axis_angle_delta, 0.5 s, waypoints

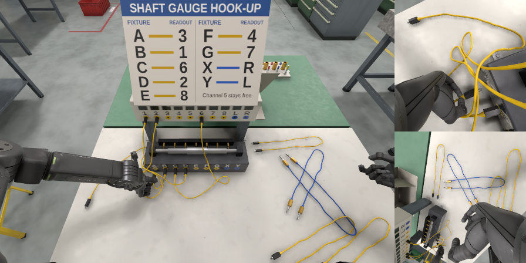R 358 -440 314, 36 92 -16, 1 -17 -99, 24, tips 13 14 90, 13 64 91, 5 37 62, -8 34 55, -18 33 50. L 413 168 35, 32 -65 -69, 20 -67 72, 0, tips 14 -32 91, 16 -45 92, 5 -38 52, -9 -36 47, -18 -35 43. Base. Head 0 53. Camera 127 -2 752, 61 0 -80, 0 -100 0

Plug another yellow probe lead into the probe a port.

right position: 0.0 0.0 0.0; gripper: 2.3; thumb: 0.0 -0.1 0.1; middle: 0.0 0.0 0.0; ring: 0.0 0.0 0.0; little: 0.1 0.0 -0.1
left position: 1.9 -0.1 0.0; thumb: 0.2 -0.7 -0.3; index: 0.1 0.6 -0.3; middle: 0.0 0.0 0.0; ring: 0.0 0.0 0.0; little: 0.0 0.0 0.0
base: 0.0 0.0 0.0
